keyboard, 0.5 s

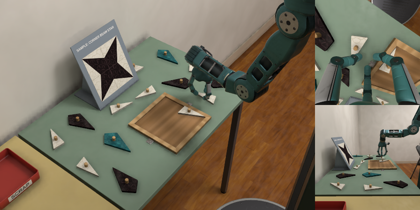R 183 1230 1344, 0 100 0, -65 0 -76, 32, tips 0 -24 152, 21 12 153, -21 12 153. Base. Camera 1290, 0 69 72, 100 0 0

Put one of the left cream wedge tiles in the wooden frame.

> d23 f11 w26 e6 x1
